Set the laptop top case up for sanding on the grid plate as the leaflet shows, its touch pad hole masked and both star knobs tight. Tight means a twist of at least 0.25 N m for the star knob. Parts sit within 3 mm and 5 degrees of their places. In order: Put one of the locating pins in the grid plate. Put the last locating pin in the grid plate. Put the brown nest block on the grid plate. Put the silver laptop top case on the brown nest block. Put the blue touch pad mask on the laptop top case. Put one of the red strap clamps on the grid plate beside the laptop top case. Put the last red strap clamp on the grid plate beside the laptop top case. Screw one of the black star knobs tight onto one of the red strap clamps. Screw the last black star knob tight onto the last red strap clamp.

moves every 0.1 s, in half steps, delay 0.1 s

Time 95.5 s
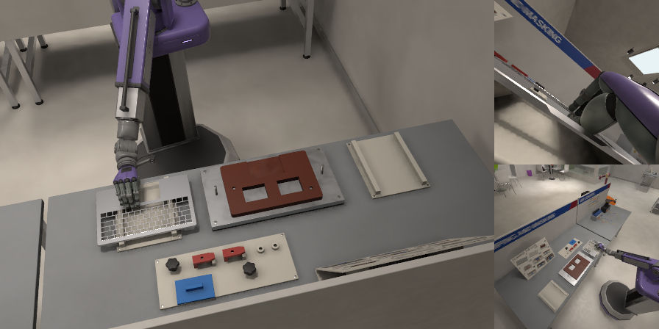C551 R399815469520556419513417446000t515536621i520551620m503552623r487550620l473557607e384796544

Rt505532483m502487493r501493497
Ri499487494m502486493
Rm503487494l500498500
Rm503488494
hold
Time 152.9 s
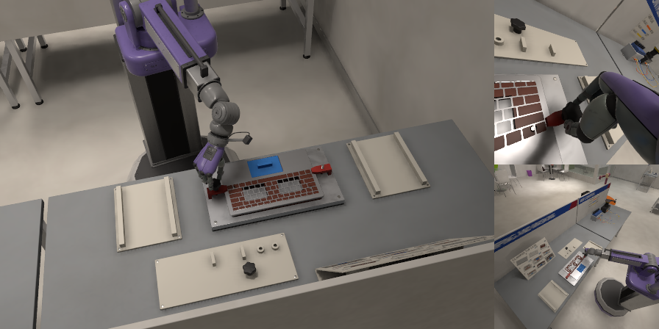C551 R462802480502600499438501421012t515524622i516569623m506533576r492530569l483531561e460747527

R498500500501540502500t503508499i500491499m501499496r500499496
Rt503506499i500493499r499500497l501500500
R500498502t503505499i500495499m500500501r499501500l500500503
Rt502504499m500501504r499501502l500500505
R499500496t501503500i500497500m500501503l500500502
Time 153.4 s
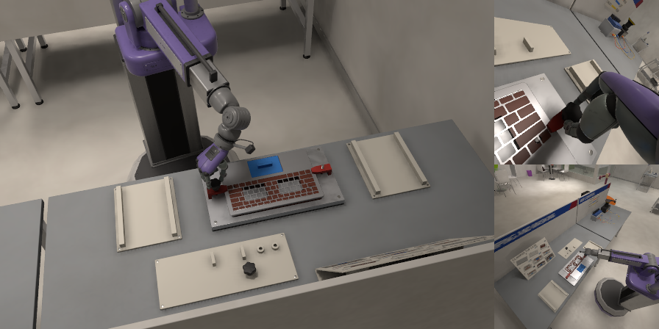C551 R462802480501600499421500439013t515523622i515569623m507532573r492529567l483531559e467748521

R499502473502494500500t500501500i500498500m500500499r500500499l501500500
R496502450502490500500t501500500i501500500m500499497l501500498
R483502446500488500500i500502500l501500498
R469502461500486500500t501504499i500503500r500499498
R459500490500486500500t499502499i499503500
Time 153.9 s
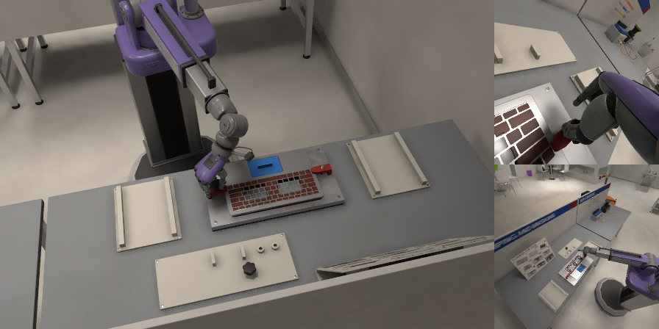C551 R461803471501600500426501433016t516519623i515569623m507532573r492529567l483531558e466748515

R456498511500486500500t498498500i500504500
R459498531500488502500t495494500i500508500m500501503r500500503l500500502
R472500545500486502500t490489500l500499505
R495502544500486500500t488483501m499503510r499502506l499501508
R518504535500486500500t490479502m499502507r499502506l500501505
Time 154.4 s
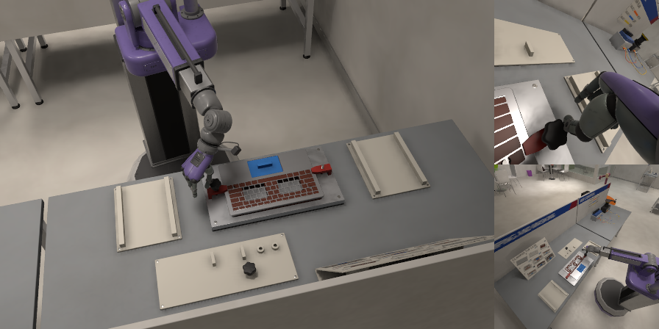C551 R452802476501600500434500425013t516528620i515577623m507533575r492529569l483530561e456748520

R538502514500486502500t497481501m499501504r499502506l500501504
R545500493500486500500m500501503r500501504l500501502
R540498473500486500500t504503500m500501503r500501503l500501502
R530498462500486500500t505509500r500500502l500501505
R510498461500488500500t505510500m500501503
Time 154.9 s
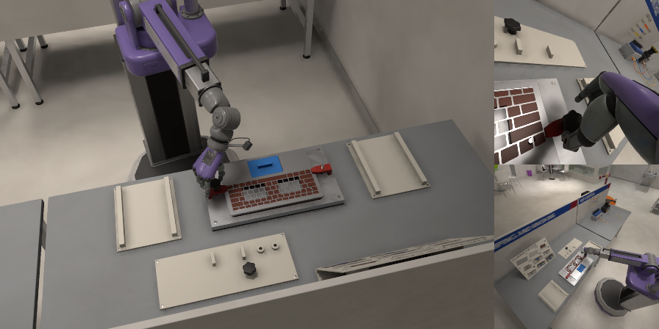C551 R462803475500600500444500417035t511507622i515578623m506535583r491531577l482532566e460748522

R488500466500488498500t503510500m500501503r500500501
R468500481500486498500t501509500
R455498499500486500500t499508499
R452498519498486500500t495507499
R458500535498486500500t491503499
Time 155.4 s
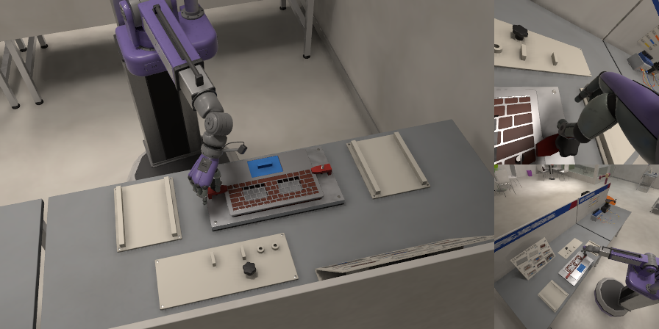C551 R458803470501600500454501411020t525523621i515578623m506536586r491531578l482532570e456748517

R479502542500486500500t489494501
R507502539500486502500t490488502
R531502524500486502500t493485503
R547502510500486500500t497484502
R550500490500488498500t503486502
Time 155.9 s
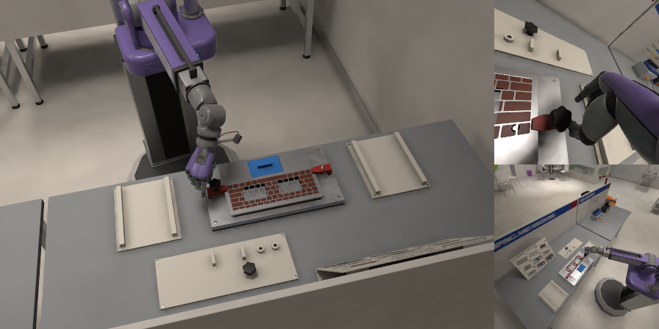C551 R458803477500600500465500406020t505522620i515578623m506536586r491531579l482532570e451748526

R546500473500488498500t508492502
R526502461500488500500t513499501
R502502459498488500500t514505500
R474502471498488500500t509509499
R456500487498486500500t504509498
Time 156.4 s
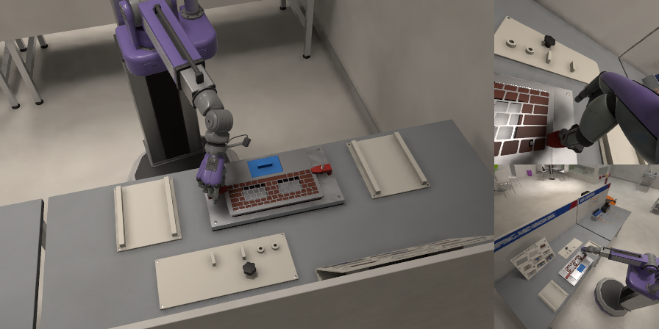C551 R465803470500600500476500403033t518509622i515578623m506536586r491531579l482532570e456748520

R449500506500486500500t499509498
R451498521500486500500t493508499
R466498535500486500500
R492502541500486500500t489491502
R520504536500486500500t487485503
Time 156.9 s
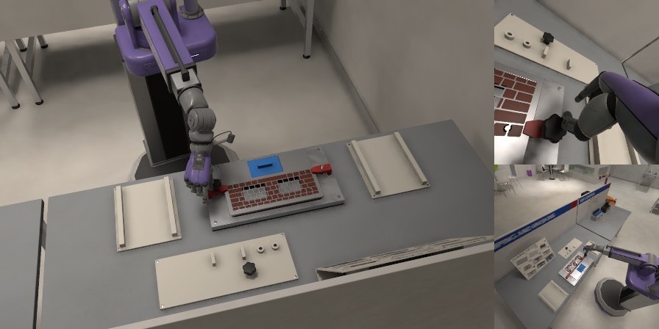C551 R456802473501600500488500401008t523534616i515578623m506536586r491531579l482532570e445748522

R543502527500486500500t489479504
R555502510500486500500t496475505
R557504494500486500500t501474505
R540508479500488498500t515478506
R519508468499488498500t524492505
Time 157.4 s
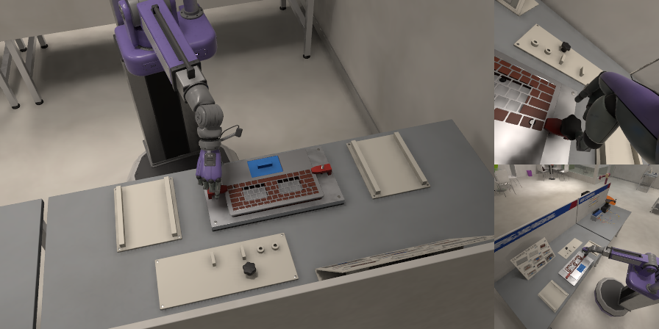C551 R466802475499600500501500400030t490512616i515578623m506536586r491531579l482532570e450747525

R492510465499488498500t530500504
R472512470497488497500t530506503
R461512484495488495500t528510501
R459516498495488497500t524512500
R470516513495488497500t516513499
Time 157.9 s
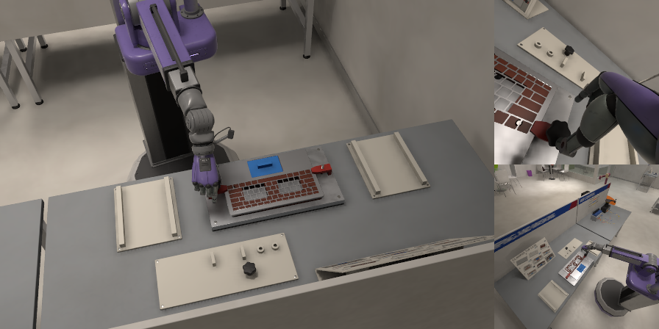C551 R461801471500600503513503401046t519496622i515578623m506536586r491531579l482532570e445746518

R487516526494488499500t507512499
R513516530494488499500t501512499
R534516529494488500500t501508499
R547514516494488500500t499504500
R551514501496488501500t500502501
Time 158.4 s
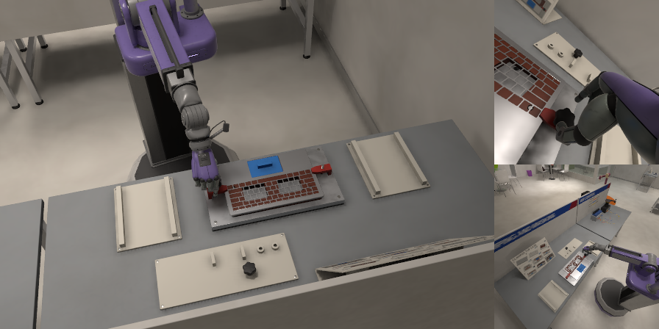C551 R463801477500600502525502403028t527514619i515578623m506536586r491531579l482532570e441747524

R539506485496488499500t493502501
R517498473499488498500t489502502
R492498467499488498500t490502502
R473498468498488500500
R457498481498486500500t492502500
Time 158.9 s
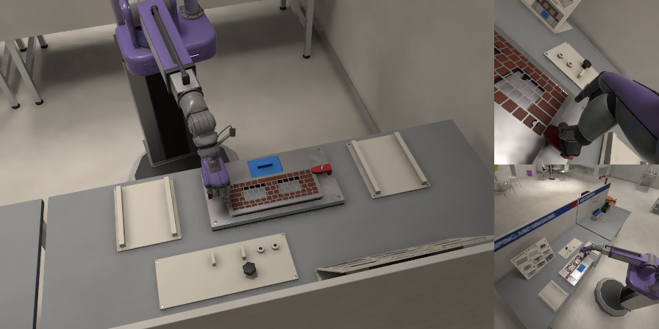C551 R469803471501600500535500406026t524516622i515578623m506536586r491531579l482532570e446749519

R448500495500486500500t490498500
R455502515500486500500t488491501
R475504533500486500500t489486502
R503500544500486500500t494486502
R524498543500486500500t497490501
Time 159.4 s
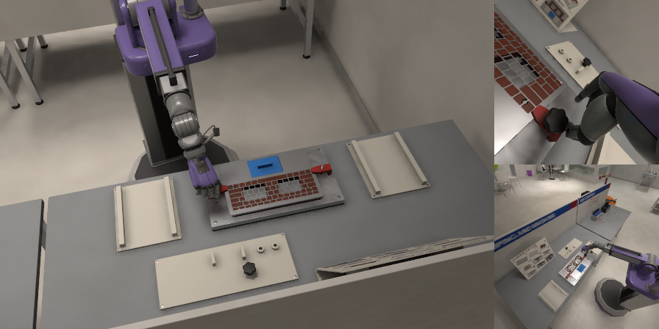C551 R460803473500600500546500411024t511519621i515578623m506536586r491531579l482532570e436749518

R540500531500486500500t502494501
R547500516500488500500t506498500
R545500495500488498500t509503500
R531500475500488498500t509507499
R505500462500486500500t505509499
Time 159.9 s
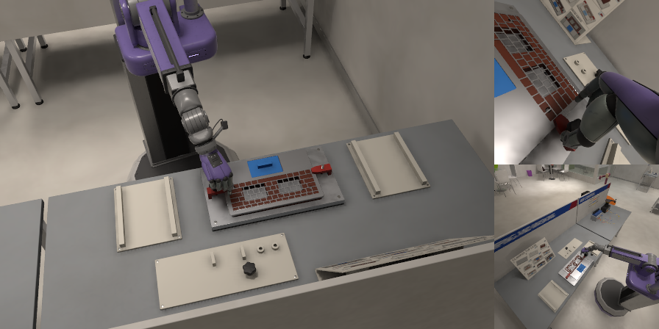C551 R471803478500600500557500418035t514507623i515578623m506536586r491531579l482532570e441748522

R484500459500486500500t500510498
R466500464499486498500t495510498
R453500476498486500500t489509499
R452500500500486500500t486499501
R465502522500486500500t487490502
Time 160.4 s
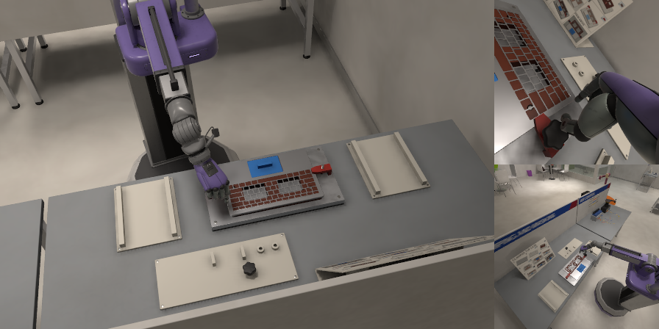C551 R466803470500600500566500425013t522530618i515578623m506536586r491531579l482532570e437748512

R490502541500486500500t490487502
R507502547500486500500t494485502
R510500534t500487502
Rt506492502
R501500502t509498501
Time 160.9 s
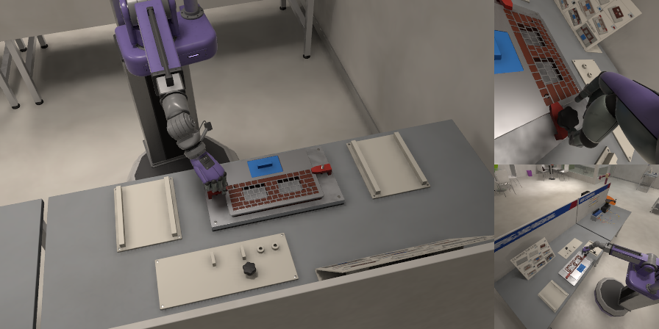C551 R464803478500600500573500432029t505514621i515578623m506536586r491531579l482532570e434749518

Rt510501501
Rt511504500
Rt511505500
Rt510507499
hold
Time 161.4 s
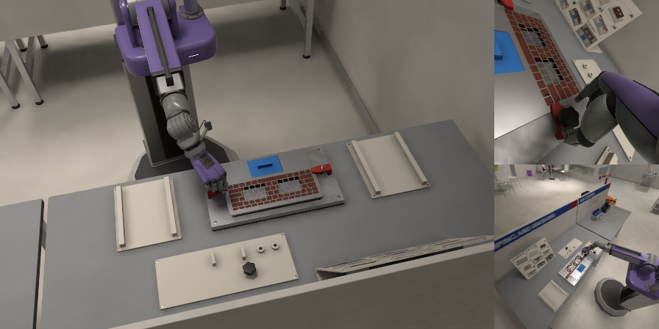C551 R464803478500600500573500432030t512512622i515578623m506536586r491531579l482532570e434749518

Rt508507498
hold
Rt507507498
hold
R504500499t506508498
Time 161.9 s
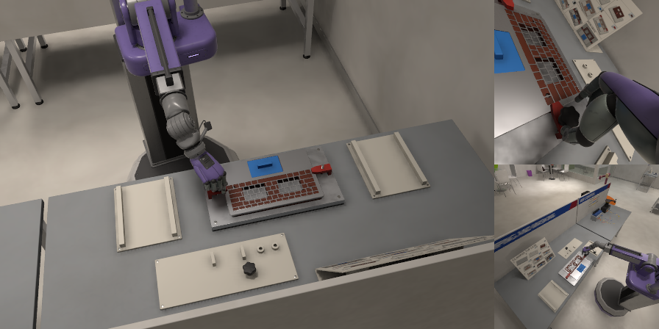C551 R464803478500600500573500432029t515513622i515578623m506536586r491531579l482532570e433749518

hold
R497500505
R488500514t506509498
R488500514
R492498506t502505500
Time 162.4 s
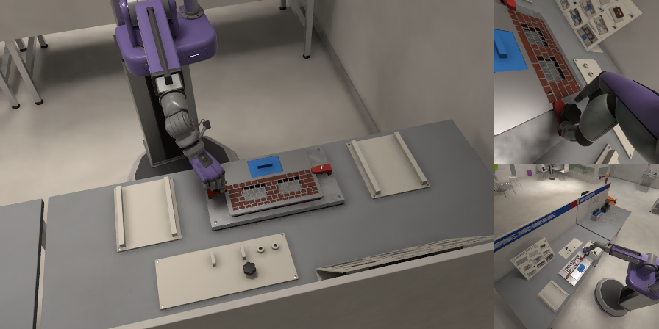C551 R462803480500600500573500432023t520520620i515578623m506536586r491531579l482532570e432749519

Rt496498501
Rt495495502
Rt495495501
hold
hold
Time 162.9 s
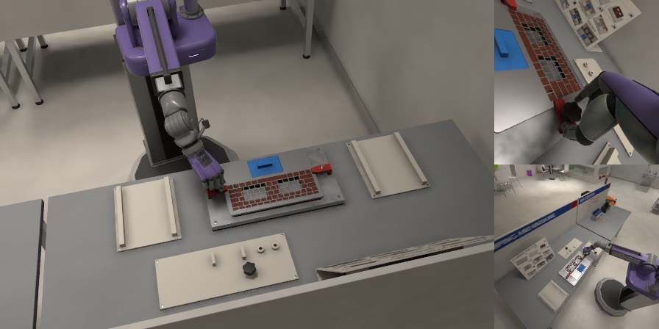C551 R462803480500600500573500431025t516518622i515578623m506536586r491531579l482532570e432749520

R496500499
hold
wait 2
Rt500503500i500497500
Rt500506500i500494500
Rt500510500i500490500
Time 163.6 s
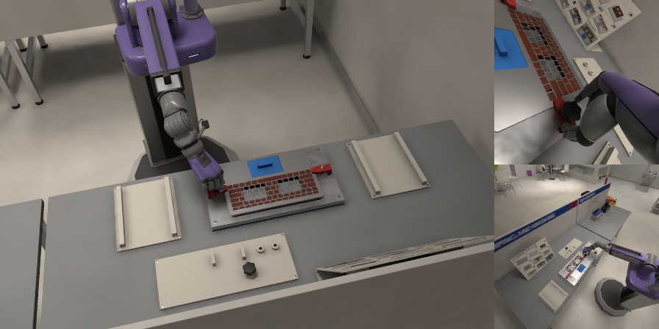C551 R462803480500600500573500431025t516517622i515578623m506536586r491531579l482532570e431749520

Rt499511500i500489499
Rt499509500i500495500
Rt500503499i501494499
Rt502518493i503478495m500499497r500499496l500500498
Rt504531486i506464488m500498496l501499496
R500500502500502500500t504537482i507459484m500498496r500499496
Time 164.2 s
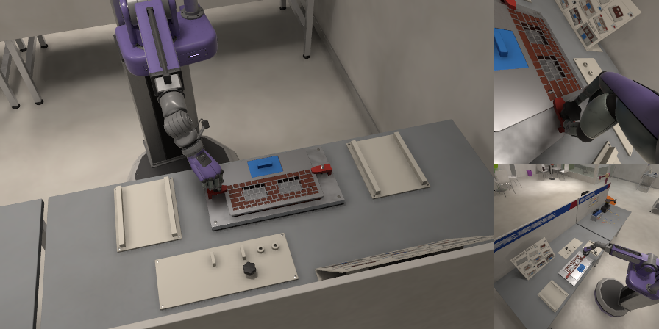C551 R462803480500600500573500431014t515524622i515570623m506536586r491531578l482532569e431749520

R500498502500512500500t505537483i508459484m500498496r500499496l502500496
R500498502500524500500m500498496r500499496l501500496
R498500501500536500500t506537482m500498496r500499496
R498500501500546500500i507460484m500499496r500499496l501499496
R500500502500548500500t506535484i507461485m500499496r500499496l501500496
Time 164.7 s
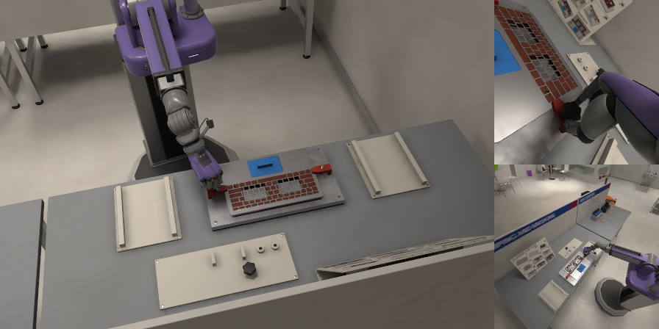C551 R462803480500600500561500420011t514525622i515568623m507533580r491530572l483531563e433749523

R500500500500548500500t507534485i507463486m500499496r500499496
R500500502500550500500t508533486i505464487m500499496r500499496l500500497
R498500501500550502500t510532486i505466488m500499496r500500496
R498500500500550502500t511531487i505467489m500500496r500500496
R498500500500550502500t511530488i504468489
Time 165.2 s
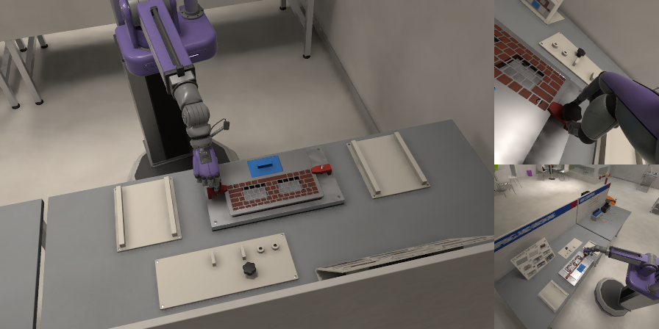C551 R462803480501600500520500402010t510525621i516568623m507532574r492528567l484531558e442748529

R498500501500550500500t512530488i504469490m500501498r500500497
R498500501500544500500t513530488m500501498
R500500500500534500500
R498500500502524500500
R498500501502518500500t516530488i504471490r500501498
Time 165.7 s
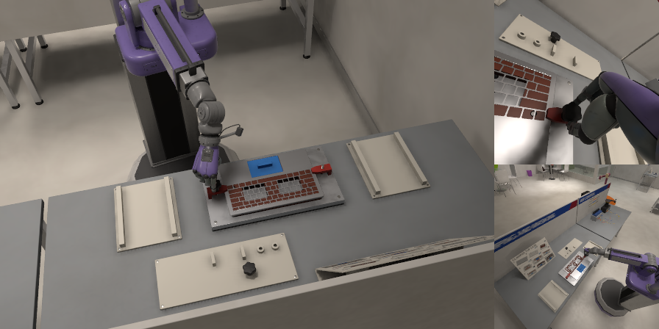C551 R462803480501600499481500402011t509525621i517567623m507533570r492528565l483531557e450749530

R498500501500518502500
R498498500500494500500t517530488i504472491
hold
hold
hold
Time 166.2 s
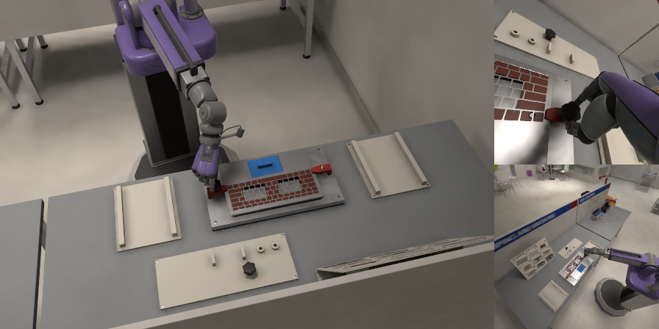C551 R461803480501600500478500402011t512524622i515567623m507533570r492529565l483531556e451749530

hold
R506500501500508500500t515536483i506467488
R508498502500516500500t515537482
R508498502500522500500i506466487
R508500502500526500500t516537482i506465487
R506500501500526500500
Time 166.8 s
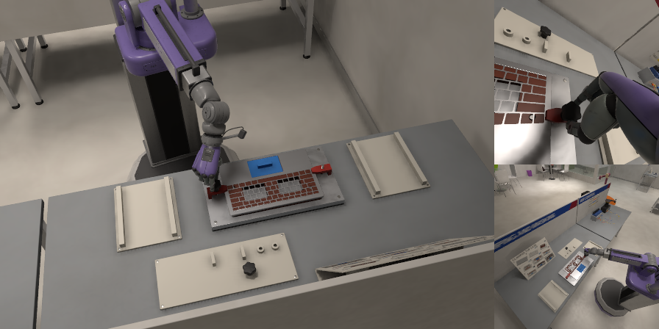C551 R461803480500600500469500405011t511525621i516568623m507533570r492529565l483531556e454749529

R506498501500526500500
R506498501500520498500t519535483
R506500501500514498500
R504500501500512500500t522534484i505466488
R506498501502512500500
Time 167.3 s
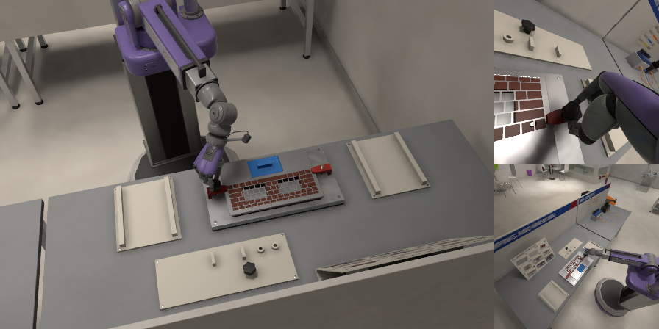C551 R462803480500600499453499412010t508526621i517568623m507533570r492529565l483531556e458749528

R500498500500496500500
R500500500i506467489
hold
hold
hold
R500500500500500500500
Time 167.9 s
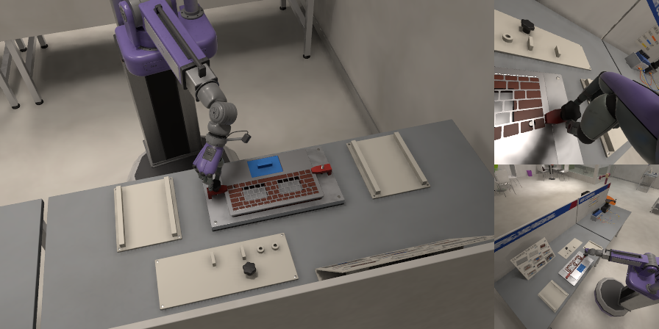C551 R461803481500600499454499411010t512525621i515568623m507533570r492529565l483531556e458749529

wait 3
Rt512523492i503479495
Rt503506499i500495499r500500499
Rt500499500i500501500r500500499l501500500
Rr499500500l499500500
Rt502499500i500501500r499500500l499500500
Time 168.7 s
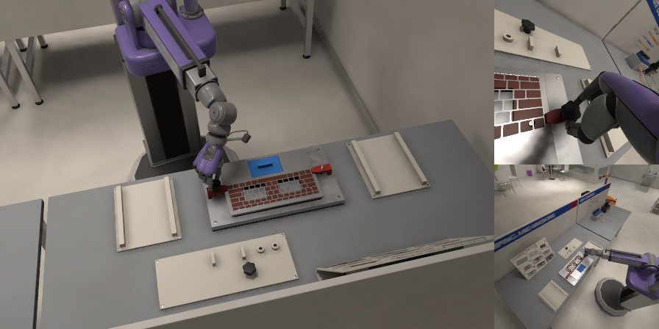C551 R461803481499600499454499411013t512524622i515570623m507533570r492529565l483531556e458749529

Rr500500499l500500501
Rt502497500i500503500r501500500l501500500
Rt502493500i500507500m500500505r500500503l501500505
Rt503493500i500507500m500501506r500501506l500500505
Rt501497500i500504500m500502511l500501510
Rt501501500i500499500m500501505l500500505
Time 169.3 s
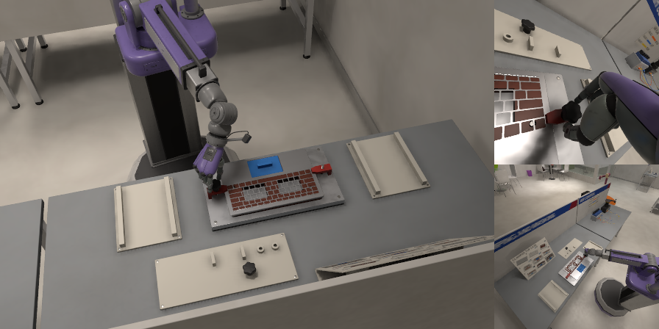C551 R461803481499600499454499411022t514518622i515576623m507533574r492529568l483531559e458749528

Ri500498500m500500507r499501503l500500506
Rm499501506r499501503l500500505
Rr499501503
Rr500501503
R498496500m500501502r500501503l500501502
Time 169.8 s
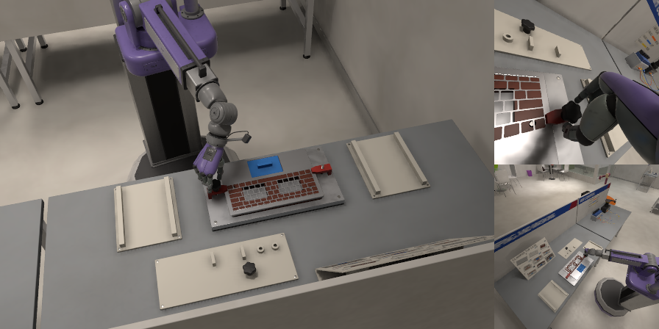C551 R461803481499600499454499411022t515518622i515576623m506535585r491531575l482531568e458749528

R500490500500502498500m500502502r500500502
R500482498
R501468496m500501501l500501502
R504458484500494500500
R518466453500476500500
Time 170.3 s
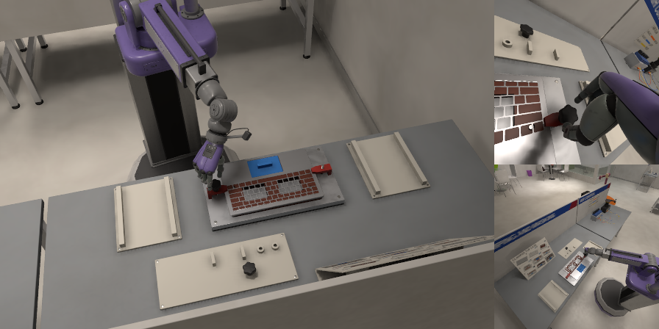C551 R462799480500600499453499412023t515519622i515576623m506536587r491531578l481532570e458746528

R530480421500460500500
R536494406500454500500
R538498400499452498500
R540500399499450498500
R538502398499450498500
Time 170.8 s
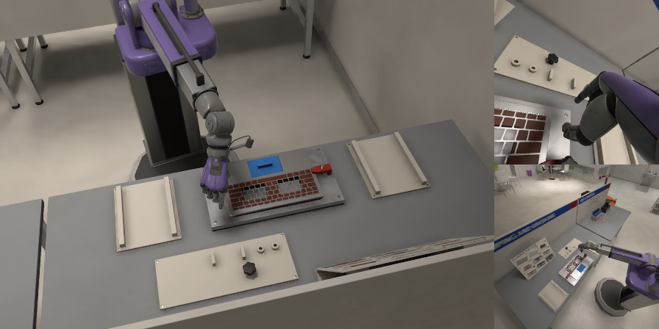C551 R471795458500600500489500401023t515519622i515576623m506536587r491531578l481532571e459742511

R538502398499450498500
R538502398499450498500
R540500399499448498500
R540500401499450498500
R537502402498452500500
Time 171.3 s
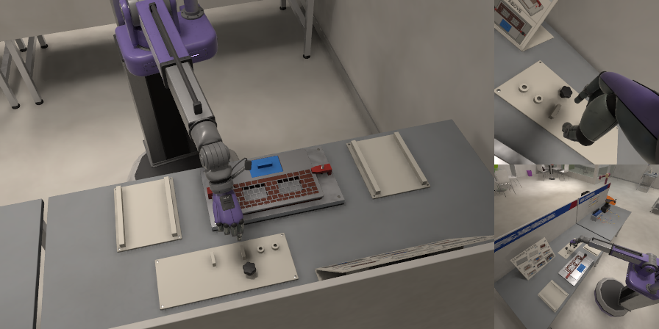C551 R482796431500600501535501406023t515519622i515576623m506536587r491531578l481532571e459743482

R535510412499456498500
R525526434499468498500
R514538460499480498500
R508538484499490498500
R501528494499496498500
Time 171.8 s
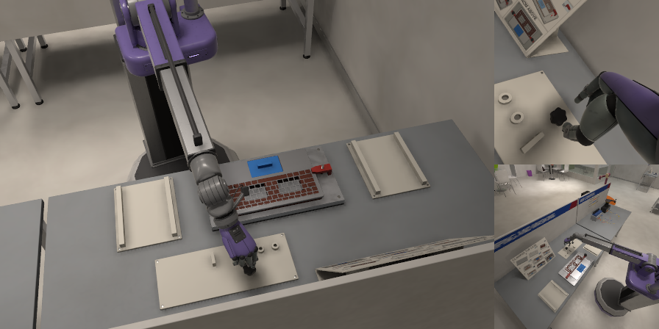C551 R489802413500600501561500420023t515519622i515576623m506536587r491531578l481532571e460748457

R500514500
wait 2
R498498501
hold
R498502501
R501514504500498502500
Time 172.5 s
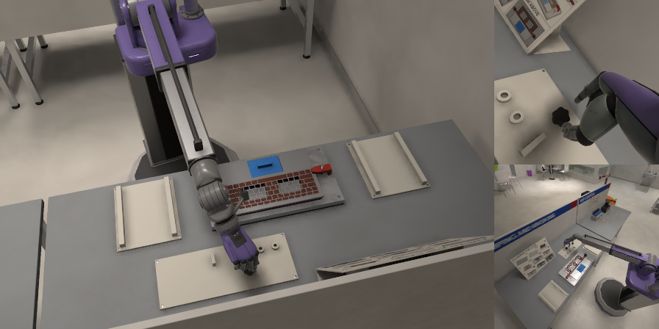C551 R489805413501600500561499421023t515519622i515576623m506536587r491531578l481532571e460752456

R502526507
R503532505500498502500
R500532502
R500528502
R497520503
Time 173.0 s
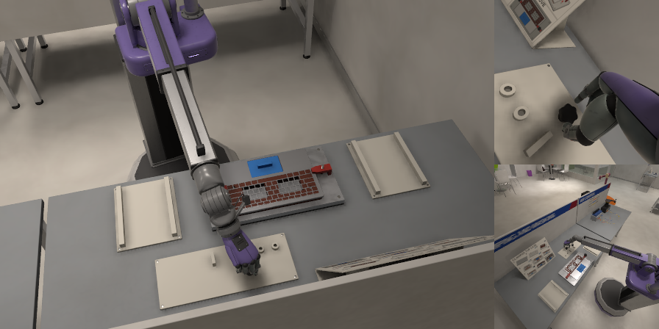C551 R490812413500600500562500422023t515519622i515576623m506536587r491531578l481532571e461758456

R498508501
hold
hold
R500498502
hold
hold
R500496502
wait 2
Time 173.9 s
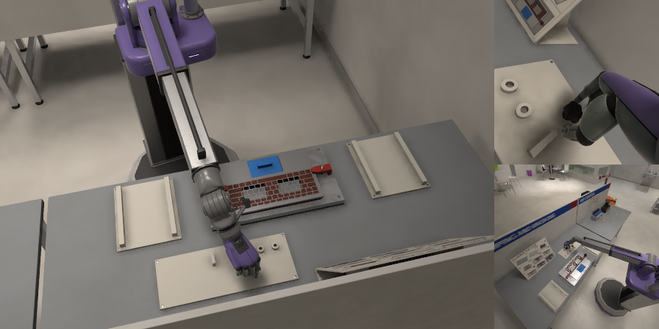C551 R490815414500600500562500422023t515519622i515576623m506536587r491531578l481532571e461760456

Ri500499500
Rt500503500i500496500
Rt500504500i500495500
Ri500495500
Rt500504500i500496500
hold
Rt499500500i500497500
